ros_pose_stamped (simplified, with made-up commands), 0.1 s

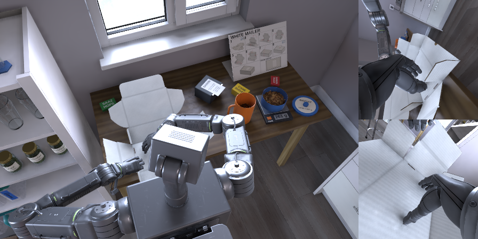R 486 -1 15, 0 2 -100, 4 100 2, 81, tips 13 -11 103, 17 89 104, 4 90 105, -10 90 102, -24 88 86. L 372 111 100, 46 -8 -88, 2 100 -8, 28, tips 13 -19 105, 18 -60 105, 3 -60 105, -10 -60 102, -23 -62 92. Base. Camera -223 55 1261, 55 -15 -82, -31 -95 -3
right_pose: {position: {x: 0.4858, y: -0.0013, z: 0.0153}, orientation: {x: -0.021, y: -1.000, z: -0.012, w: 0.000}}
right_gripper: {position: 0.0806}
right_thumb: {thumb_x: 0.0127, thumb_y: -0.0107, thumb_z: 0.1031}
right_index: {index_x: 0.0175, index_y: 0.0892, index_z: 0.1040}
right_middle: {middle_x: 0.0038, middle_y: 0.0897, middle_z: 0.1048}
right_ring: {ring_x: -0.0103, ring_y: 0.0896, ring_z: 0.1023}
right_little: {little_x: -0.0236, little_y: 0.0878, little_z: 0.0858}
left_pose: {position: {x: 0.3715, y: 0.1111, z: 0.1005}, orientation: {x: 0.002, y: 0.970, z: -0.040, w: 0.238}}
left_gripper: {position: 0.0280}
left_thumb: {thumb_x: 0.0128, thumb_y: -0.0192, thumb_z: 0.1047}
left_index: {index_x: 0.0177, index_y: -0.0595, index_z: 0.1055}
left_middle: {middle_x: 0.0031, middle_y: -0.0601, middle_z: 0.1053}
left_ring: {ring_x: -0.0103, ring_y: -0.0598, ring_z: 0.1022}
left_little: {little_x: -0.0233, little_y: -0.0620, little_z: 0.0921}
base: {forward: 0.0000, left: 0.0000, turn_left: 0.000}

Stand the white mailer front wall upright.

right_pose: {position: {x: 0.4859, y: -0.0022, z: 0.0110}, orientation: {x: -0.021, y: -1.000, z: -0.012, w: -0.001}}
right_thumb: {thumb_x: 0.0126, thumb_y: -0.0098, thumb_z: 0.1034}
right_index: {index_x: 0.0177, index_y: 0.0884, index_z: 0.1037}
right_middle: {middle_x: 0.0039, middle_y: 0.0898, middle_z: 0.1048}
right_ring: {ring_x: -0.0102, ring_y: 0.0898, ring_z: 0.1023}
right_little: {little_x: -0.0234, little_y: 0.0875, little_z: 0.0858}
left_pose: {position: {x: 0.3718, y: 0.1107, z: 0.0940}, orientation: {x: 0.003, y: 0.967, z: -0.039, w: 0.252}}
left_thumb: {thumb_x: 0.0132, thumb_y: -0.0195, thumb_z: 0.1047}
left_middle: {middle_x: 0.0034, middle_y: -0.0603, middle_z: 0.1056}
left_ring: {ring_x: -0.0104, ring_y: -0.0598, ring_z: 0.1022}
left_little: {little_x: -0.0232, little_y: -0.0623, little_z: 0.0921}
base: {forward: 0.0001, left: 0.0000, turn_left: 0.000}
